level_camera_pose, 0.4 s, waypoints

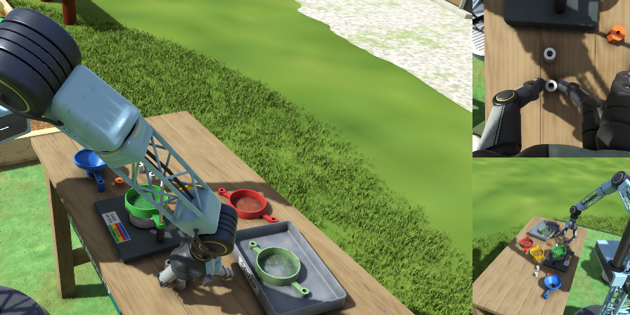R -31 862 826, -23 90 37, 86 0 51, 18, tips 0 -22 176, 30 120 161, 0 19 178, -30 120 161. Base. Camera 1652, 6 52 85, 99 -12 0
R492715456477590537586500551018t500500500i500500500m500500500r500500500 B500500500

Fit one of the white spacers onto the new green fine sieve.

R492707457477590537586500551000t500513494i500490508m500479491r500491507
